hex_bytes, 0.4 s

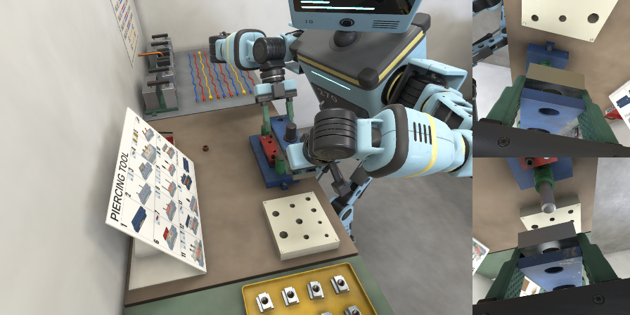R 92 475 668, 10 84 -53, 98 0 19, 56. L 125 475 494, -10 85 52, -98 0 -19, 56. Camera 681, -5 66 75, 100 7 0

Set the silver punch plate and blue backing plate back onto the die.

B7D81A5B980080080095047F7E9A3880C7F7805952
